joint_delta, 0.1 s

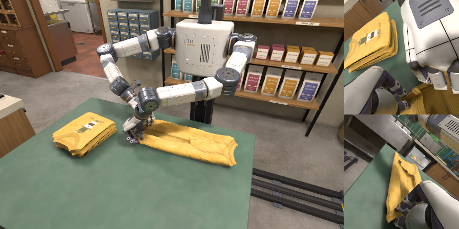R joints 68 57 -84 105 116 -39 -54, 492 -118 20, 5 29 -96, 17 94 29, 1, tips 15 34 126, 22 50 125, 4 50 126, -13 47 122, -27 49 109. L joints 79 -2 -84 50 91 -65 -31, 609 -118 16, -4 18 -98, -17 97 19, 0, tips 16 -35 126, 22 -51 126, 4 -51 126, -13 -47 122, -27 -49 109. Torso joints 584. Base. Camera 1149 257 592, -76 -31 -58, -37 93 0

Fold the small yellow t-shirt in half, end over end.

R497499500497501501495499t505542477i496477488m501487492r500501500l500500500 L499499500497500500498499t506453472i496526486m501514491r500500500l500500500 B500500500
